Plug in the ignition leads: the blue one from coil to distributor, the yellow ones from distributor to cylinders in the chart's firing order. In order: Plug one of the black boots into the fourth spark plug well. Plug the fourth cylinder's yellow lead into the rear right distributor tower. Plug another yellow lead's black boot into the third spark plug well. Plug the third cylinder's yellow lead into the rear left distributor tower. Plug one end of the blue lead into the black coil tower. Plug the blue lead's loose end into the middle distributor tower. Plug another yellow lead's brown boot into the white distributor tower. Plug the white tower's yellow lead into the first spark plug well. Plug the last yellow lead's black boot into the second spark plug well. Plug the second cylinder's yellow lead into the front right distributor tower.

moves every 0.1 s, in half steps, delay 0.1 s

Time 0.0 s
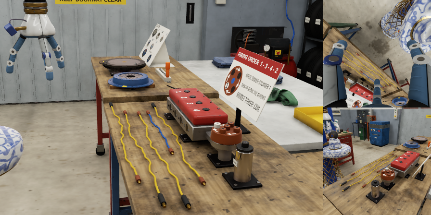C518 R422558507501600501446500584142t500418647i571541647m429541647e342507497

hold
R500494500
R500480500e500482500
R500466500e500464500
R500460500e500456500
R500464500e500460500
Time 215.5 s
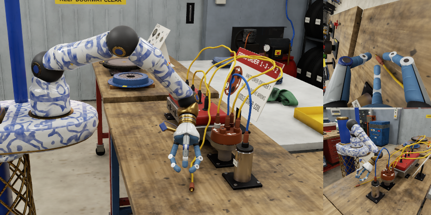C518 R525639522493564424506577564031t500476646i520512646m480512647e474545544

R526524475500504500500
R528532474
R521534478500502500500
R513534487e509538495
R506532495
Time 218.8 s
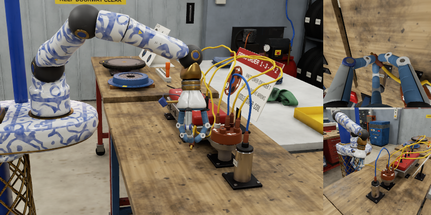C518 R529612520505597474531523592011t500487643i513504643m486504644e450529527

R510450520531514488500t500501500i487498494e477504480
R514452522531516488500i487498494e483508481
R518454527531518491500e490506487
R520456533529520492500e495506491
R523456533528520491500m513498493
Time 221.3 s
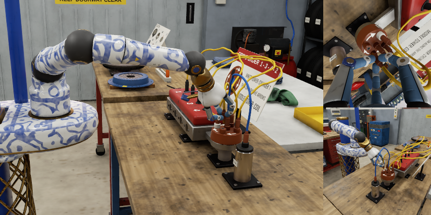C518 R558606556549577542555436553011t500487644i513504643m487504643e449545516

R497516502501500492500i485498492
R498516501501500494500
R498516501
R500514500
R500508500
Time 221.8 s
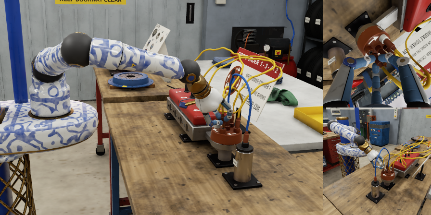C518 R557611557553574542552433553011t500487644i513504643m487504643e447547514

Rm515498493
hold
hold
Ri484498492m516498492
R503502500
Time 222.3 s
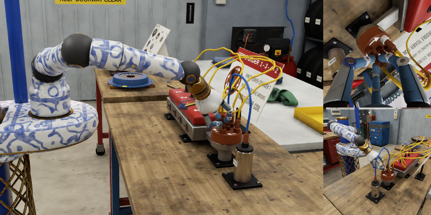C518 R557611556553574542552433553011t500487644i513504643m487504643e447547514

R503506500
R501508502499500498500
R500508503496500495500m516497492
R500510503495500496500t500500499
R503510500501500504500m515497492
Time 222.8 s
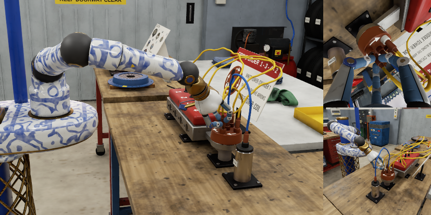C518 R557612557555573540550433554011t500487644i513505643m487504643e447547514

R506510498510498513500
R507508499503498510500i484497491m516497492
R502508503492500503500t500500501
R498506504496500495500
R497504500505500491500
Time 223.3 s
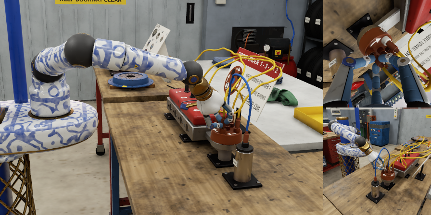C518 R558613557550576541554435554011t500487643i512505642m486504643e449548515

R499504498505500494500
hold
Ri485496492
hold
hold
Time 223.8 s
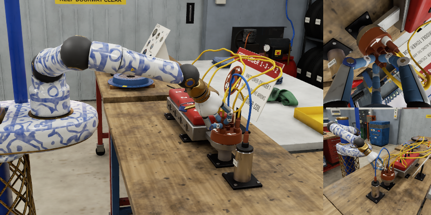C518 R557613556554573543551432553011t500487644i512505643m486504643e447549513

hold
R500502500i491498496m509498496
R498500501498500501500i499500500m501500500
R501496502493500508500t500499500i501500500m499500500
R505490504487500515500t500498500i501501500m499501500
R508488504485500519500
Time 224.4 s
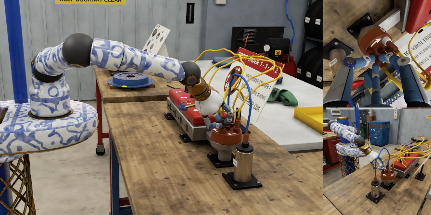C518 R557612556550576540553436555014t500486644i514505643m485504644e448547514

R505486504483500521500
R507486502483500521500e536478540
R507486502482500522500i499500499e537484542
R507486502482500522500m501500500
R505486504482500519500t500499500
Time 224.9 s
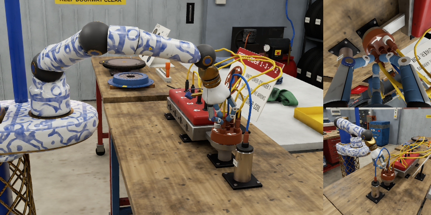C518 R558609557535589529563455563016t500484644i514506643m484505643e458540525

R505488504483502518500
R505490504485502517500t500499500i500500501
R504494502490500510500t500497501i502503502m498503501
Rt500496502i504504503m497504502
Rt500496502i504504503m497504503
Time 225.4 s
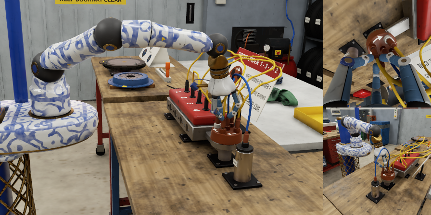C518 R559607557521596516569474567018t500482645i515507644m485506644e466538536

Rt500499501i501502502m499502502
Rt500503501i498500501m502500501
Ri497498501m504499501
Rt500504500i496498500m504498500
Rt500505500i496498500m505498500
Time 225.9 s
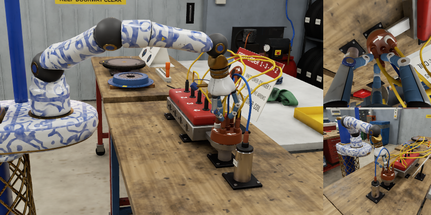C518 R559607557521596516569474567020t500482647i516509647m484509647e466538536

Rt500505500i495497500m505497500
Rt500505500m504498500
Rt500503499i497498498m503498498
Rt500515492i482489488m518490488
Rt500524485i471483477m528484478
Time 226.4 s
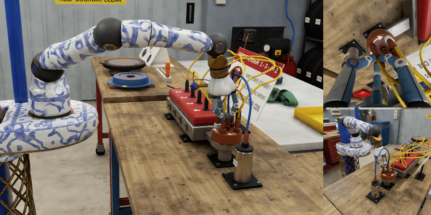C518 R559607557521596516569474567007t500488647i511507647m491505645e466538536

R498500501t500525484i470482475m526485478
R496506498i470483476
R494516495i471483477m525486479
R494528495t500523486m524486480
R499536498t500522486
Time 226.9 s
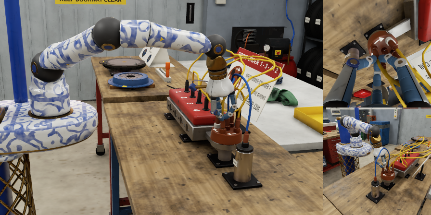C518 R558608557521596516569474567003t500491645i510506646m494504644e466538535

R502544499
R502554499
R500554497t500523485i468480474m526483477
R500552497t500524483i466478470m529481474
R506550498499500506500i466476469
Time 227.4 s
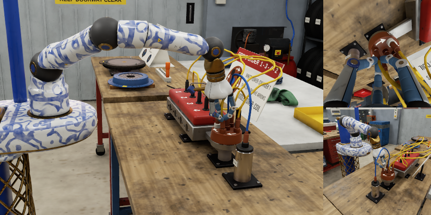C518 R557609556523596516569472567003t500494643i510510646m495507642e465538534

R510550500i466476468
R511550504
R505542509
R502542509
R496542508
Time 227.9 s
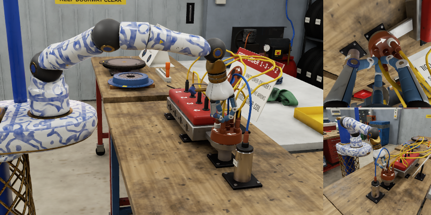C518 R558610556521596516569473567003t500494642i509511646m495507642e466539535

hold
hold
R498530507
R498516504
R498504501e499506496
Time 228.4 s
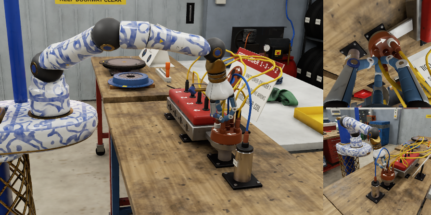C518 R558610556522596516569473567003t500494643i509511646m495507642e466539535

R499494498
R497494500
Ri467476468
Rt500516489i475482479m521486483
Rt500499498i498491495m502497497
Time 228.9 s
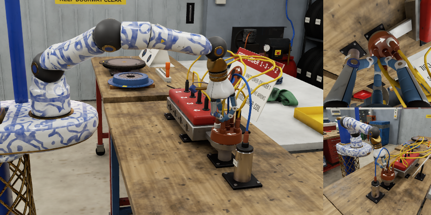C518 R558609556520597516569474567002t500492644i505511645m495505643e466539535

Rt500485503i520501505m487510504
Rt500483504i523502506m484513505
R496498501t500488503i526502506m487511505
Ri524500505
Ri508500501m498501500
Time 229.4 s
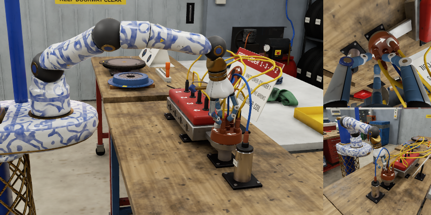C518 R558608556520597516569474567030t500477647i520512647m481511647e465539535

Ri498500500
Ri494499499
hold
hold
R486482488
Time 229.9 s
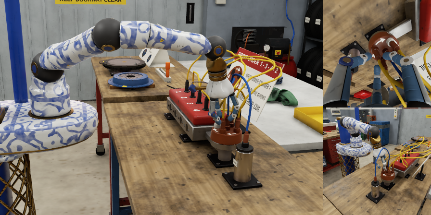C518 R558608556520597516569474567031t500476647i521512647m480511646e465539535

R469460476
R453442465
R442434461
R427444461
R412460464e416456469
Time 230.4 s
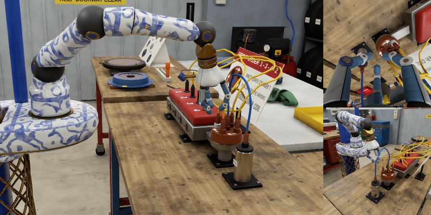C518 R546595548521596516569474567030t500477647i520511647m480512646e455530530

R404470468e408460470
R401476470e406460477
R401480473e405462485
R404482473e408468493
R417484478
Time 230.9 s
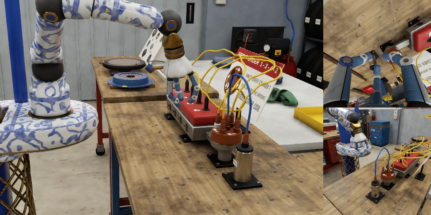C518 R520588540521596515569474567030t500477647i520511647m480511646e429517524

R439488484
R468494492
hold
hold
hold
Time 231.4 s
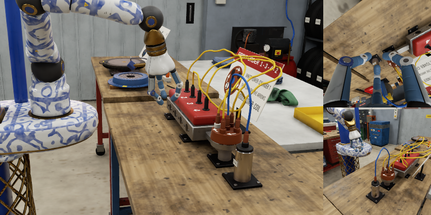C518 R509586537521597516569474568030t500477647i520511647m480511646e415513524

hold
hold
hold
hold
hold
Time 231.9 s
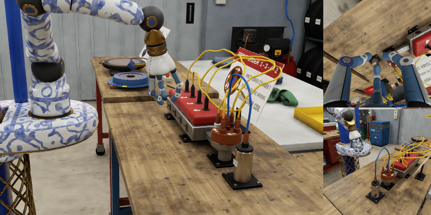C518 R509586537521597516569474568030t500476647i520511647m480511646e416513524

hold
hold
hold
hold
hold
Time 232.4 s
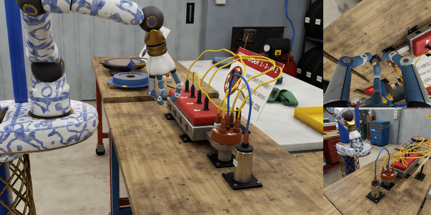C518 R509586537521597516569474567030t500477647i520511647m480511646e416513524

done
